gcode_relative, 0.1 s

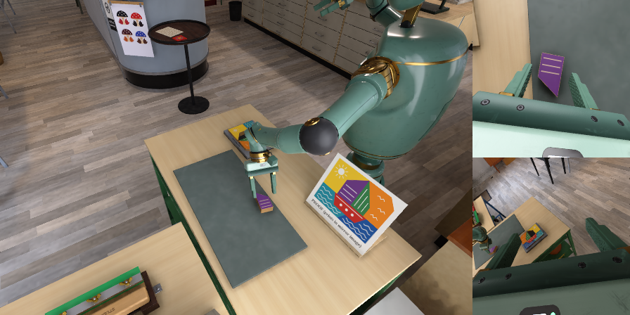R 416 -129 480, 65 58 -50, 61 -79 -12, 110. L 222 546 69, -41 33 -85, 62 79 0, 63. Base. Camera -84 1096 849, 44 -56 -70, -79 -61 -1

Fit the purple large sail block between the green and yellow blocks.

T2 G91 G1 X-0.8 Y0.5 Z-0.2
